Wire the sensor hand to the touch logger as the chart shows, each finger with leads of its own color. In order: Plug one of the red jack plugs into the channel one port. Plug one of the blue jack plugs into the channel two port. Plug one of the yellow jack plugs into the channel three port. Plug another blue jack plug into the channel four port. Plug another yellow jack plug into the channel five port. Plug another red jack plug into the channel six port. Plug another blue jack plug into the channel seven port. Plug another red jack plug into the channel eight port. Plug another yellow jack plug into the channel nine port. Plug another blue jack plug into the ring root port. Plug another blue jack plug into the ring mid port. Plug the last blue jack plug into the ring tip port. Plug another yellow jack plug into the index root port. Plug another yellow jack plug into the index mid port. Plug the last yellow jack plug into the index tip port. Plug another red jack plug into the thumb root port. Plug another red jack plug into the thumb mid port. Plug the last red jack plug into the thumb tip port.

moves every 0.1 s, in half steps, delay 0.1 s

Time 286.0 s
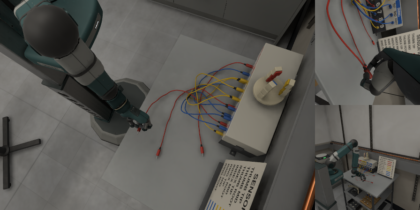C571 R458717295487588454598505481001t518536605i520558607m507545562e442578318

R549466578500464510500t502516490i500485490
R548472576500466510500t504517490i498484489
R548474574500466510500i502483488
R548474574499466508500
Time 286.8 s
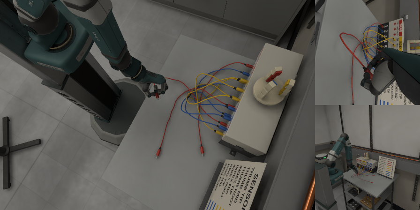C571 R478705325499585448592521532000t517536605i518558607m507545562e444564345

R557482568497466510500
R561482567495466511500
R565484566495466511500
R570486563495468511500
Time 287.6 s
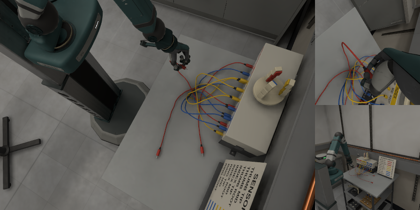C571 R508698350511582443561539569000t517536605i518558607m507545562e448564361

R600504522494478512500
R600508509494482512500
R602510498494486509500
R602514488496488508500
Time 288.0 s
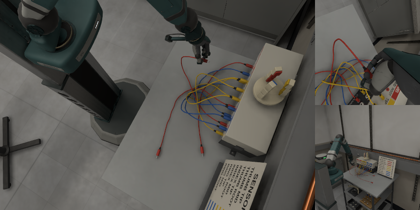C571 R529699353513580441545548575000t517536605i518558607m507545562e459575363

R598516478496492505500
R593518472497498502500
R588518468498500501500
R572516470
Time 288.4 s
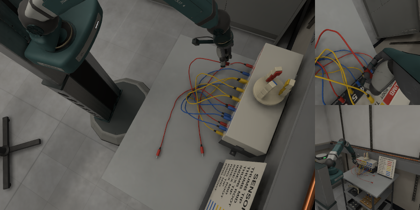C571 R550703348511579440539552576000t517536605i519558607m507545562e469592360

R552512477499502498500
R531506485
R514502492
R503500498t503516491i504484489
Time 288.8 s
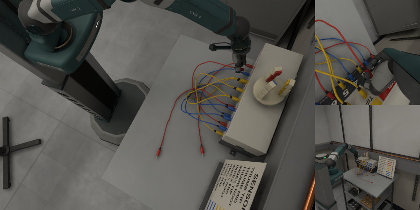C571 R560705344510579440540552575000t517536605i518558607m507545562e472600359

Rt503512494i503487492
Rt502508497i502491495m500501499
R502502496498496504500t502506497i502492495
R507506493497488512500
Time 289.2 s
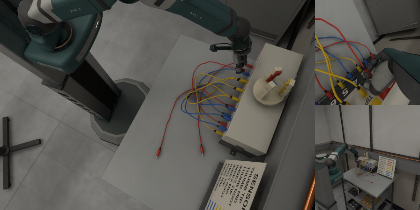C571 R560705344511579440540552575001t518536606i518558607m507545562e472600359

R509508491497486512500t501507497m500499501
R504504495497492507500t501509496i501491495
Rt501508496i501492495
Rt500508497
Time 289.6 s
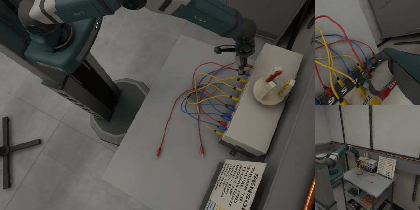C571 R562706343510579439531556577001t518535606i519557607m507545562e473605358

hold
hold
hold
R501496502500498503500
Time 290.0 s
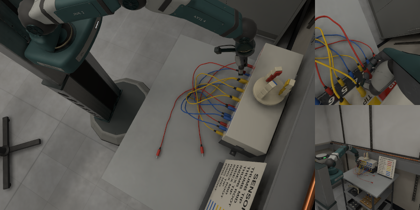C571 R561706343510579439530556577001t518535606i519557607m507545562e473605358

R504494502499494506500
R507496500
R509500496
R511500495
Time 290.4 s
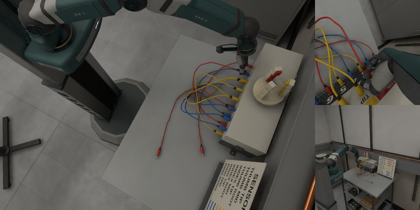C571 R562706343510579439527557578001t518535606i519557607m507545562e474608358

R509500496
R509498499
R508496501
R506496501t501509496
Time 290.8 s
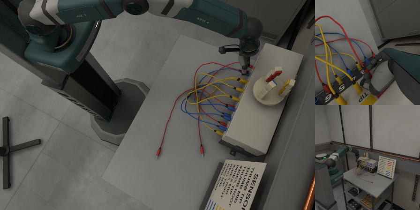C571 R564705342509579439527557578001t518535606i519557607m507545562e475611358

Rt501511494i502490493
Rt501513493i502488492
Rt501515492i503486491
Rt501517491i502485490
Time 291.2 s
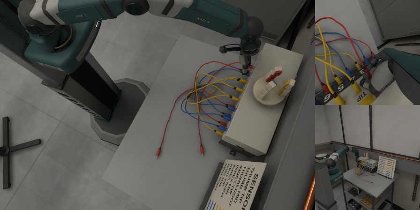C571 R565705342510579439527557578001t519535606i521557606m507545562e475611358

R504500499t501519489i502483488
R509498496i504483488
R514496492
R513498491
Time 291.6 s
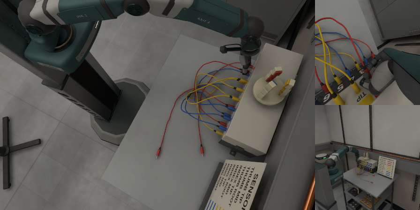C571 R565705342510579439527557578001t519535606i519557607m507545562e475613358

R515496489
R515496487500502500500
R515496487
R514496492
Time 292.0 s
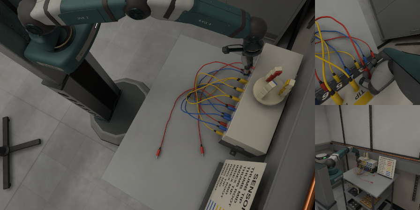C571 R567705341509579439527557577000t522537605i519558607m507545562e476617358

R514496495
hold
hold
R506498498
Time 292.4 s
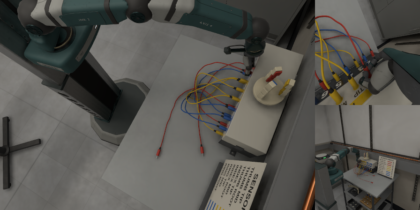C571 R568705341509579439527557577000t522537605i519558607m507545562e476618357

R503498500500500500500
R498498501
R497500502t499513492i503486492
Rt500505498i501495498
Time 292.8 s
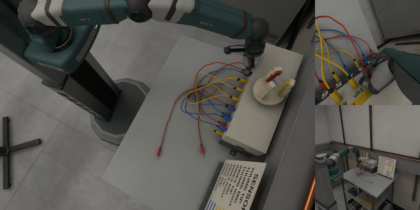C571 R567705341509579439527557578000t521537605i518558607m507545562e476616358

Rt501499500i500501500
Rt501497500i500503500
Rt500495500i499505499
hold
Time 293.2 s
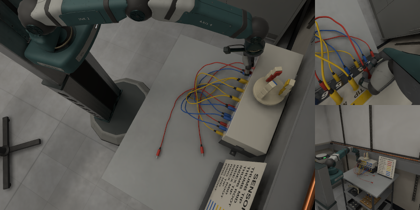C571 R567705341509579439527557578004t522534606i518560608m507545562e476616358

Ri500502500
Rt499499500i500501500m500499504
R498496501t498499500m500499506
R491486511500498500500t497499501i500501501m500500507
